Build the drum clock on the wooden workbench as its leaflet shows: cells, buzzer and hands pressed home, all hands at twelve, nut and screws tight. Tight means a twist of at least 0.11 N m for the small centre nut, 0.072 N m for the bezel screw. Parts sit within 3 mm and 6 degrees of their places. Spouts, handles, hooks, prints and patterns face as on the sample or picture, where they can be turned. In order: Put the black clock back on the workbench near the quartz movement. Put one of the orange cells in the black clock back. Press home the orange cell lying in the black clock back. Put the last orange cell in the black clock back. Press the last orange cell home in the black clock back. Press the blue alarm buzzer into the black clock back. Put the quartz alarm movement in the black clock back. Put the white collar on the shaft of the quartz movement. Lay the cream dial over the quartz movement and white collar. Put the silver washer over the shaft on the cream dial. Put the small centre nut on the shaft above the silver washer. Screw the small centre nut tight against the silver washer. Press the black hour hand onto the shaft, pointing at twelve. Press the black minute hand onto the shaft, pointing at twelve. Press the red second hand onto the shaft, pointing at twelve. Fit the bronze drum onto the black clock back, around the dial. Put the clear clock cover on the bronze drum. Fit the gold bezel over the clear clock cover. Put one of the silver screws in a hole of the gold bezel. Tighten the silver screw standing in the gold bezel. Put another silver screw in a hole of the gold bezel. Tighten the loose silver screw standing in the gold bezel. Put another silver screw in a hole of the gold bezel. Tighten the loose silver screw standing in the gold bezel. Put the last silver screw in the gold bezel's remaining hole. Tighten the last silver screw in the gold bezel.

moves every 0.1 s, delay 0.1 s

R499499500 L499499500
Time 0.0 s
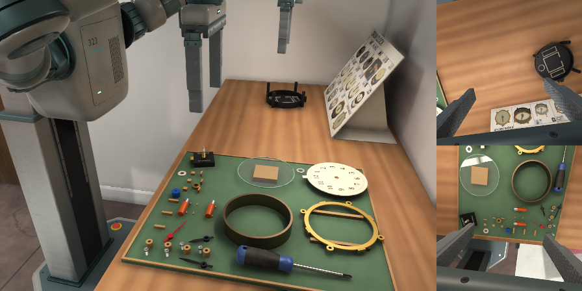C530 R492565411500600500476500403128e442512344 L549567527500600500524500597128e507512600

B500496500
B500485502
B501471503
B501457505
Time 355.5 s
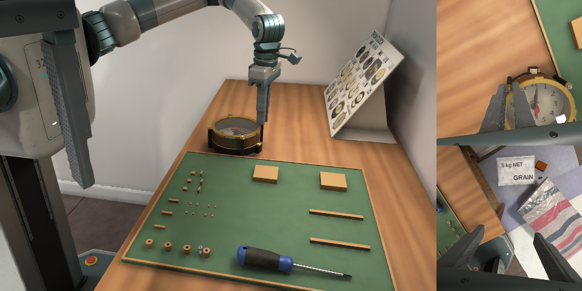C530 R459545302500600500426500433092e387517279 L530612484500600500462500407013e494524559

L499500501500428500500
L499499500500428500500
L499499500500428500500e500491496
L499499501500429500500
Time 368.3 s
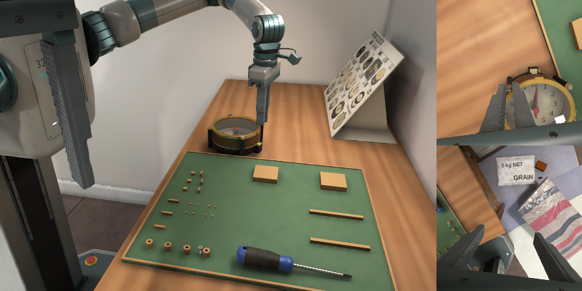C530 R459546302500600500426500433092e387517279 L530612484500600500463500407013e495525559

L499499500500430499500e500493497
L499499500500430500500
L499499500500431500500e500490496
L499500501500431500500
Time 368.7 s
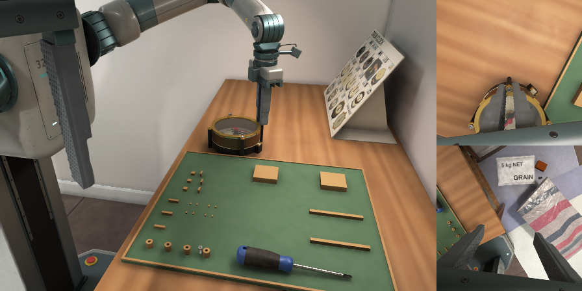C530 R459545302500600500426500433092e387517279 L530612484500600500540500408013e494523558

L499500501500431500500
L499499501500434499500
L499499501500452500500
L499499501500473500500
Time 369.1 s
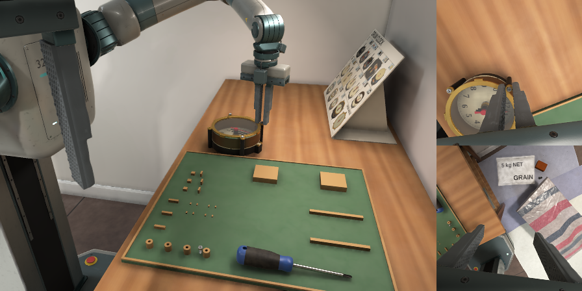C530 R459546302500600500426500433092e387517279 L530612484500600500592500461013e494520557

hold
hold
hold
hold
L499499501500523500487e501500498
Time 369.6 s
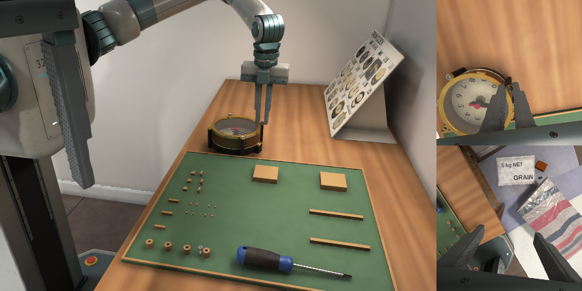C530 R459546302500600500426500433092e387517279 L530612484500600500597500476013e494520557

L499499501500546500500
L499499501500564500500
L499499501500571500500e502508501
L499499500500573500500
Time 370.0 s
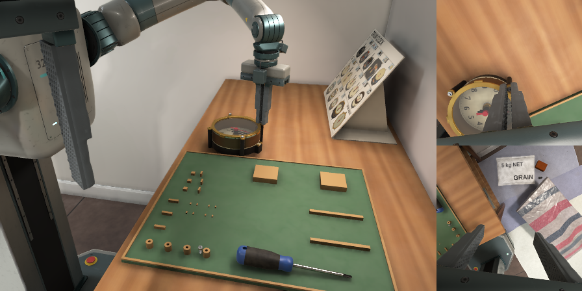C530 R459546302500600500426500433092e387517279 L530612484500600500581500441007e494521558

L499499500500573500500
L499499500500573500500e502507501
L499499501500573500500
L499499501500573500500
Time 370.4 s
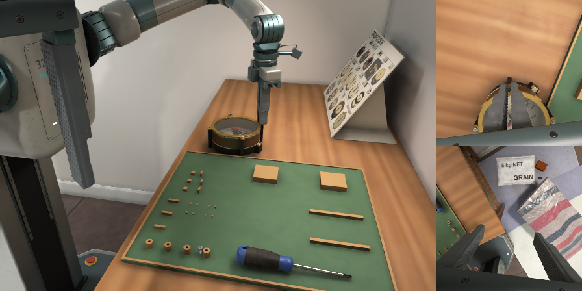C530 R459545302500600500426500433092e387517279 L530612484500600501512501401007e494523558

L499499501500573501500e502507501
L499499501500574501500
L499499501500574501500e502505499
L499499501500574501500
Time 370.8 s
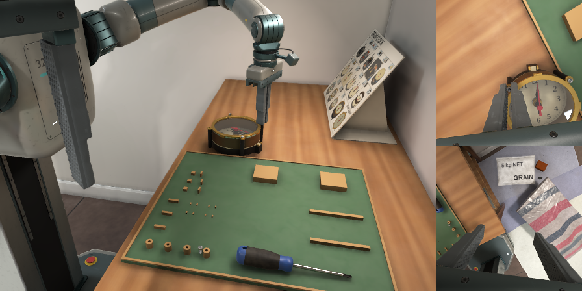C530 R459545302500600500426500433092e387517279 L530612484500600501435501424007e495526559

L499499501500573501500
L499499501500573500500e501506501
L499499501499573500500
L499499501500573500500
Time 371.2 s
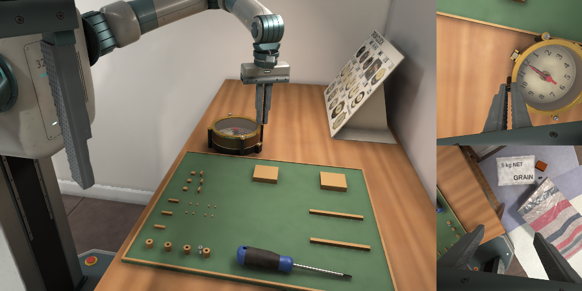C530 R459546302500600500426500433092e387517279 L530612484500600501400500496007e495528560

L499499500500574501500e502505499
L499499500500574501500
L499499500500574501500
L499499500500573500500e502505499
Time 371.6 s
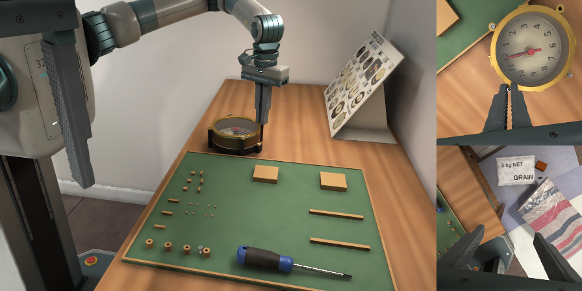C530 R459546302500600500426500433092e387517279 L530612484500600500430500571007e495530560

L499499501500573500500
L499499501500573500500
L499499501500570500500e501504500
L499499501500551500500
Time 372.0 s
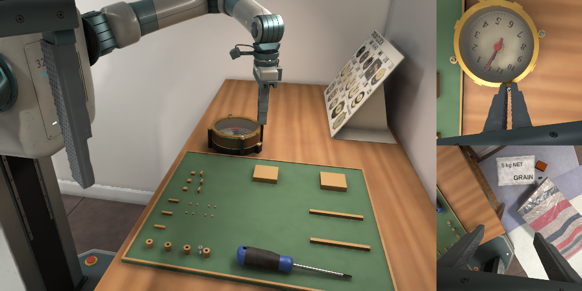C530 R459545302500600500426500433092e387517279 L530612484500600500504500600007e495532561

L499499501500529500500
hold
hold
hold
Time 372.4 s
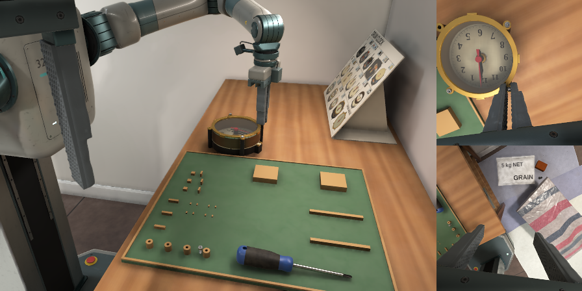C530 R459546302500600500426500433092e387517279 L530612484500600500547500588007e495532561

hold
L500499501500500500510
L500499501500500500506
hold
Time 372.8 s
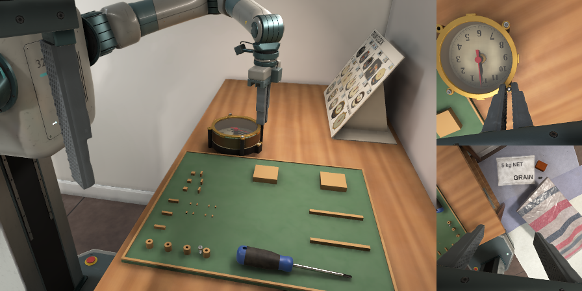C530 R459546302500600500426500433092e387517279 L530612484500600500548500588017e495532561

L499500500
L499497500
L499493500
L497485496500494500500
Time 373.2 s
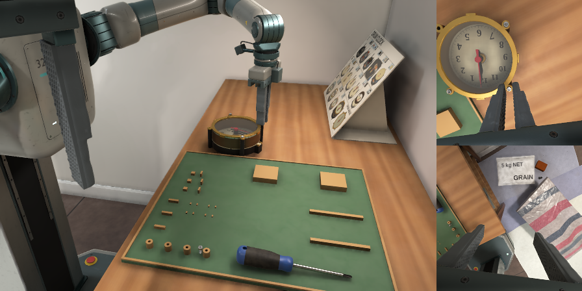C530 R459546302500600500426500433092e387517279 L530612484500600500548500588013e495532561

L495477489500484499500
L490475475499473498500
L484478458499463497500e514478470
L478485445500456497500e521478456
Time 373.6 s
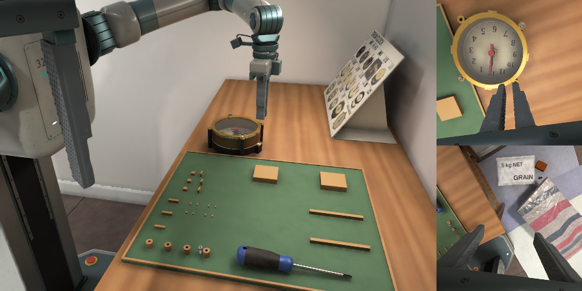C530 R459545302500600500426500433092e387517279 L529606480501600500530500595013e496529559

L476491437500453497500e524476445
L475497435500451497500e525480438
L475499434500451497500e523479433
L474500434500451497500e520480428
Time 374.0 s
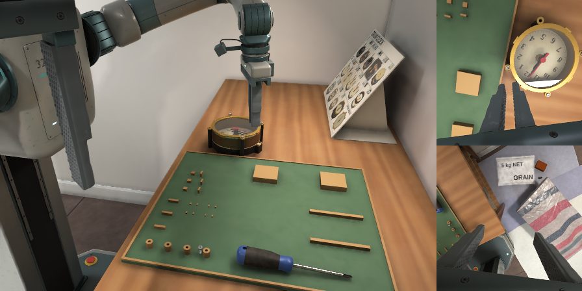C530 R459546302500600500426500433092e387517279 L521603459505600502478499598013e503521543

L474500434500451497500e516481423
L474499434501450497500e512483421
L474499434501450498500e508485419
L474499435502450498500e503487418
